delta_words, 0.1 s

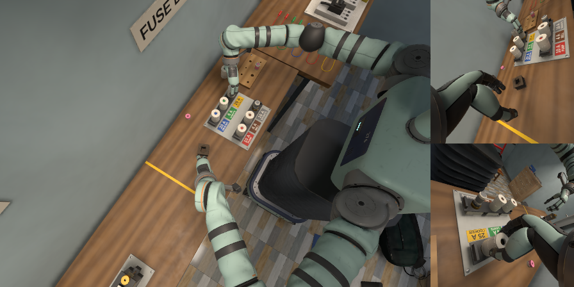R 89 779 489, 0 100 0, 9 0 -100, 28, tips 13 18 104, 17 59 105, 4 59 105. L -20 709 123, 0 100 0, 33 0 -95, 46, tips 13 -10 104, 18 -69 105, 4 -69 105. Base. Camera 860, 2 95 30, 100 -2 0

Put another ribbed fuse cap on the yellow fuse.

R down 1 cw 1 close 15t502524492i500484495m500491497 L right 0t500500500i500500500m500499500 B500500500
